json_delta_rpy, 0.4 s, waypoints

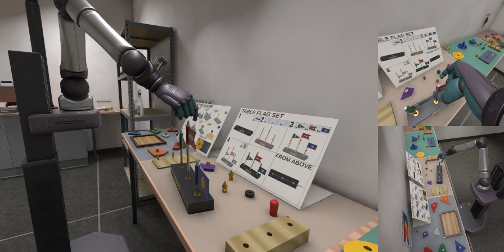R 342 -511 263, 47 20 -86, 41 -91 2, 25, tips 15 19 124, 15 75 126, 7 44 74, -10 40 65, -21 40 59. Base. Camera -15 -1025 353, 57 80 -19, 82 -58 0

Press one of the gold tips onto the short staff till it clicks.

{"arm": {"position": {"x": 5.0, "y": -4.3, "z": 8.0}, "rotation": {"roll": 0.8, "pitch": -2.2, "yaw": -9.6}, "grip": 0.29, "thumb": {"thumb_x": 0.0, "thumb_y": -2.0, "thumb_z": 0.0}, "index": {"index_x": 0.0, "index_y": 0.5, "index_z": 0.0}, "middle": {"middle_x": 0.0, "middle_y": 0.1, "middle_z": 0.2}, "ring": {"ring_x": 0.0, "ring_y": 0.1, "ring_z": 0.5}, "little": {"little_x": 0.3, "little_y": 0.0, "little_z": 0.0}}, "base": {"forward": 0.0, "left": -0.2, "turn_left": 0.0}}
